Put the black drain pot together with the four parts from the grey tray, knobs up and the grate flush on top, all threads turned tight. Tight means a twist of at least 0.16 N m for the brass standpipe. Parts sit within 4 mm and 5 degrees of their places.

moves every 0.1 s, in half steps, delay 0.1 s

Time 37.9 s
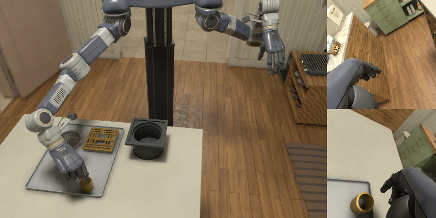C540 R424702402500600500578500438037t515511624i515582625m506544574r490541566l479539560e411646492 L607654507500600500487500599096t515512623i521394624m504394625r487393622l472396602e618659585

hold
hold
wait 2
R498498504
R498498507
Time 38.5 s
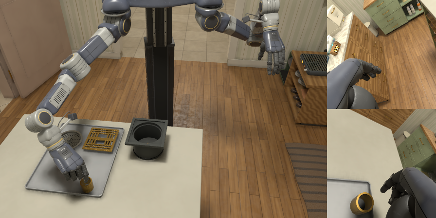C540 R424701402500600500578500438037t515511624i515582625m506544574r490541566l479539560e412646491 L607654507500600500487500599096t515512623i521394624m504394625r487393622l472396602e618659585

R499498506
hold
hold
R505506504
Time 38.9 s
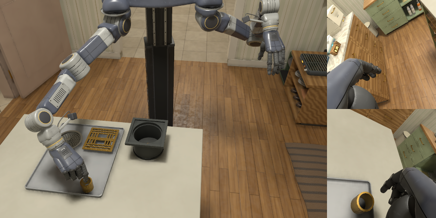C540 R424701402500600500578500438037t515511624i515582625m506544574r490541566l479539560e411646492 L607654507500600500487500599096t515512623i521394624m504394625r487393622l472396602e618659585

R512516503
R518528504
R521534504
R515536503
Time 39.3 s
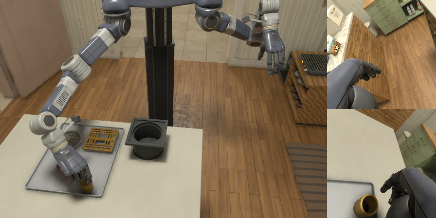C540 R427706403500600500578500438037t515511624i515582625m506544574r490541566l479539560e412648492 L607654507500600500487500599096t515512623i521394624m504394625r487393622l472396602e618659585

R507530502
R502524503
R501520504
R498512504
